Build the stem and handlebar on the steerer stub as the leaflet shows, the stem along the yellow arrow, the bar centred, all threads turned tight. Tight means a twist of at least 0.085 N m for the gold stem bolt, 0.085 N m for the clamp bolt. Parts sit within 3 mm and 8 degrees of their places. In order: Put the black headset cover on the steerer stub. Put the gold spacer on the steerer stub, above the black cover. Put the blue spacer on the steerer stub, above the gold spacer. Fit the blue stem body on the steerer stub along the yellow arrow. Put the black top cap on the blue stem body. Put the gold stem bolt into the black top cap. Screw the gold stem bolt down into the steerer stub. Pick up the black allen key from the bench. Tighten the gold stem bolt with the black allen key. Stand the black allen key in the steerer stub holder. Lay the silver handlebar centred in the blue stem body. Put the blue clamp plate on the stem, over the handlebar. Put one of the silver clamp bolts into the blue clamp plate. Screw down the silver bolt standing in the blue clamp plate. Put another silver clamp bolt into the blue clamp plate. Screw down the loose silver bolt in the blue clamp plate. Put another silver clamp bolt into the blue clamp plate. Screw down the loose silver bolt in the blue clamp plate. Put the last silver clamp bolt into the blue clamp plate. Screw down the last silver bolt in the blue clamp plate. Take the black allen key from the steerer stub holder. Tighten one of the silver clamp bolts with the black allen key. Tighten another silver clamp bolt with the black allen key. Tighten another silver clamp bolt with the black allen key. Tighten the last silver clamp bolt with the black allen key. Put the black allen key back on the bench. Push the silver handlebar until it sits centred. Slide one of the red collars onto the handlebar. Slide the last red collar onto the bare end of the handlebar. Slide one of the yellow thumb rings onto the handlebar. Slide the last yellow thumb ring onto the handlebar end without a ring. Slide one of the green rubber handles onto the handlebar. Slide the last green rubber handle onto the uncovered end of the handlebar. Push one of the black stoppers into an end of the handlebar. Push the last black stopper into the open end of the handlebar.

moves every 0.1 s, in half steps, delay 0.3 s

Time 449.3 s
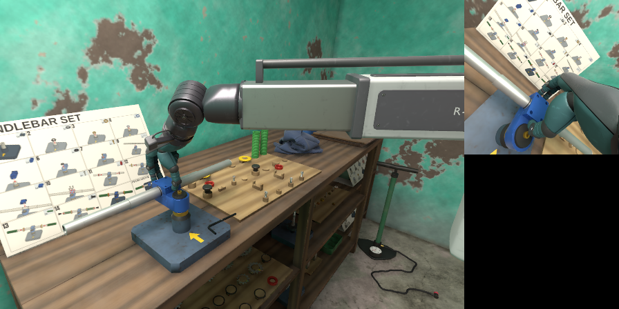C521 R461574397508599507426501567058t516511622i525583623m507584623r492529565l483531556e505521374

R500474503
R500470503t499502500r500500503l500499504
R501478504t499506500l500499507
Rt499506500i499500500r499502509l500500506
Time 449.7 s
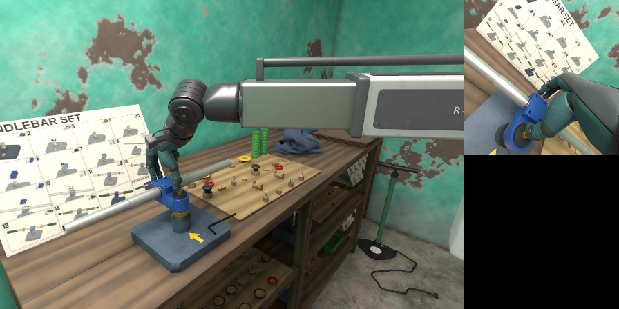C521 R461572397508599507426501567064t516504622i525584623m507584623r492529565l483531556e505519374

R501498501t499504500l500501509
Rr499501506
Rr500501504l500501505
Ri500501500m500499500r500500502l500501501
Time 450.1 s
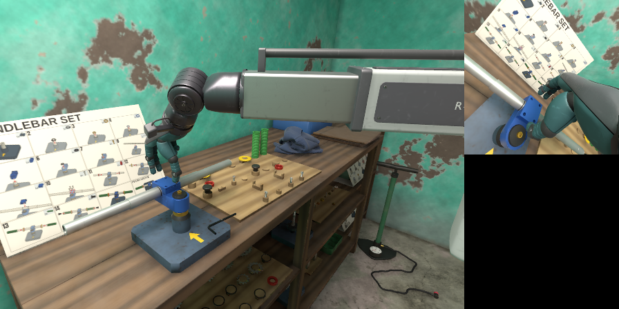C521 R461568397508599507426501567060t516509622i524584623m507584623r492530571l483531562e505516374

Rt500496500i498506499m499489497l500501501
Rt500488501i495513498m498470487
Rt500482500i495517496m499459473r500500501l500500502
Rt500484499i494514496m500468471l500500502
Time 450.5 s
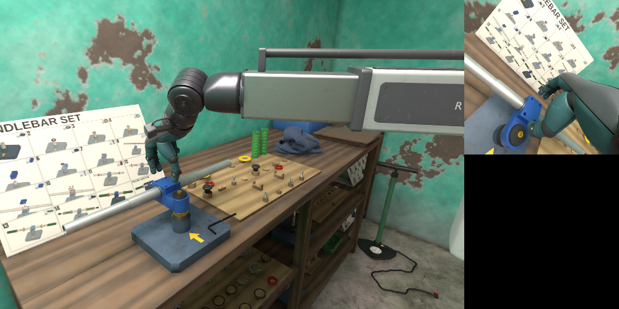C521 R461568397508599507426501567058t515510622i523585623m507582623r491531577l482532568e505516374

Rt500490499m501483481
Rm501494492l500501502
Rm501496493
hold
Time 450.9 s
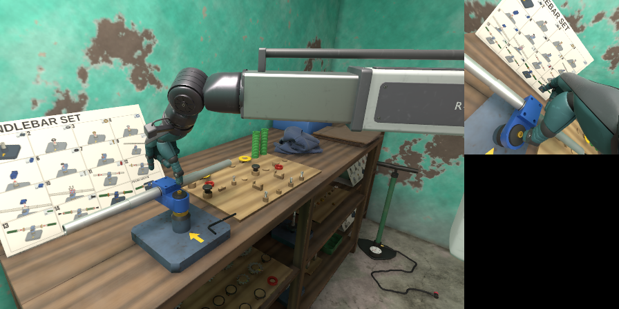C521 R461568397508599507426501567065t515492622i516603619m505541594r491531578l482532569e505516374

R511494509497504500500t500503500i500497501
R531488518497512500500t500507500i500494502r500500499
R551484529496522501500t500510500i500491503
R564482536494530500500t500511499i499492502
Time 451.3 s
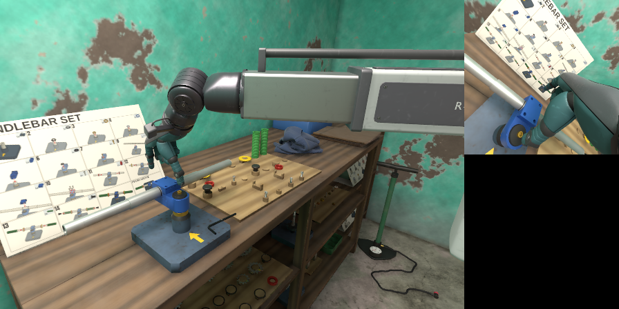C521 R462568398508599507426501568064t515491622i516603618m506537587r491531579l482532570e506516374

R568484538493534498500t500509497i499493501
R565488535494534500500t500510490i500492496
R561492533496534498500t500510487i500491491
R557496532496536498500t501510488i501490486
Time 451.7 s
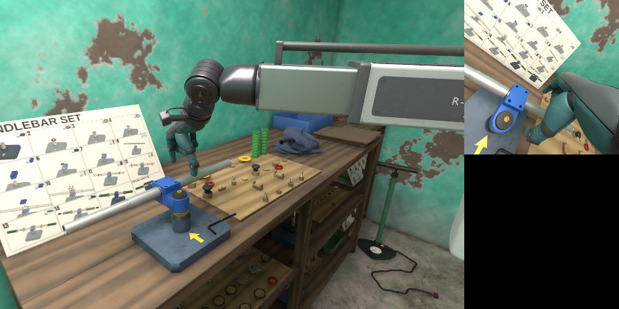C521 R475564404508600501442504581046t515503621i515593621m506537587r491531579l482533570e515512378

R554498532496536498500t501510492i501490487
R553498530497536500500t501510494i501490492
R551500529497536500500t501510497i501490497
R551500529500536500500t501510498i501491499
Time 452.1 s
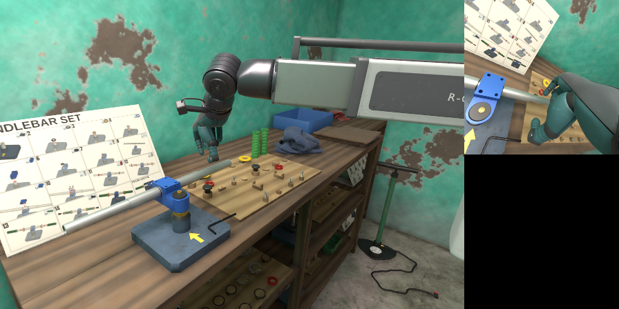C521 R486563409508600496462507592030t516515609i515582611m506537587r491531579l482533570e520511381

R551500529500536500500i501493499
R553502527503536500500t501501499i501495499
R553506527503534500500t500499500i501495500
R553512527503534500500t500499500
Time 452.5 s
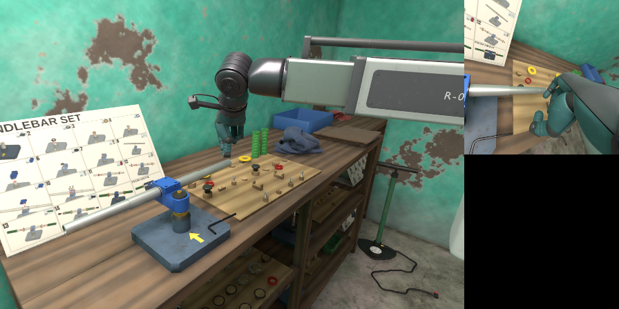C521 R499563416505600493492508599010t517528604i517570605m506536587r491531579l482533570e527511385

R556522530504536502500t500502500
R558534530504536502500t500502500
R557552529503532500500t500503499i500496498m500499499r500500498l500500499
R554572529504526499500t500501500i500500499m499500500r500500499l500500501
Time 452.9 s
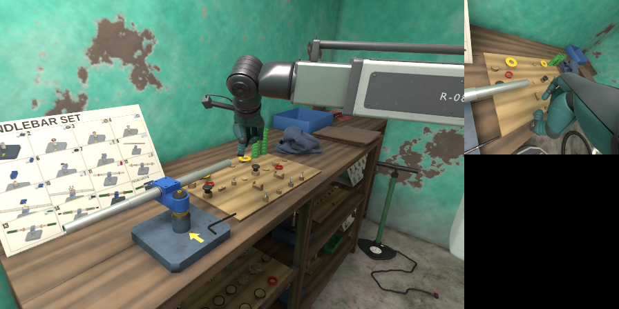C521 R511566421502600495519505598008t517528604i518565605m506536587r491531579l482533570e532514388

R549582526504522499500i500499500l500500501
R544586524503518500500t500501501i500502501m500500501
R533578518503514500500t500501500
R520564509503508500500
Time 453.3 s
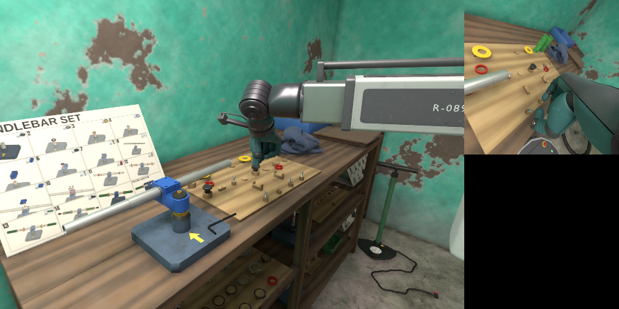C521 R523580427501600497539502592005t517530604i518564604m506536586r491531578l482532570e538526392

R508542506
hold
hold
R501500501
